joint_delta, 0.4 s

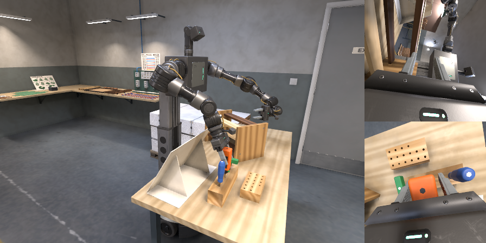R joints 90 69 -120 104 -38 -21 119, 521 -487 171, 44 -1 -90, -3 -100 0, 64. L joints 72 17 -118 37 -26 106 -61, 532 142 249, -59 -81 0, 1 0 100, 44. Torso joints 878. Base. Camera 745 -1358 636, -46 84 -30, 88 48 1

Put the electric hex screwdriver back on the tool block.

R574526527545398517535500 L501501500502499500500500 T499 B500500500
